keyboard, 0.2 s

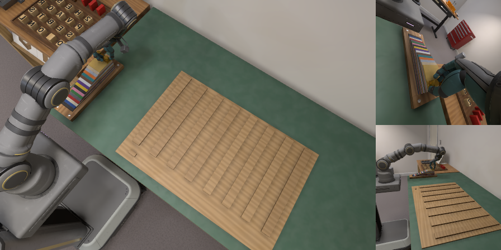R -278 756 541, 0 100 0, -100 0 -8, 22, tips 13 22 104, 18 56 106, 3 57 105. Base. Camera 1702, 4 94 34, 100 -4 0

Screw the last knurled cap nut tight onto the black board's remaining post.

> r1 s1 q3 x9 thumb 0 4 0 index -1 -6 0 middle 0 -5 0
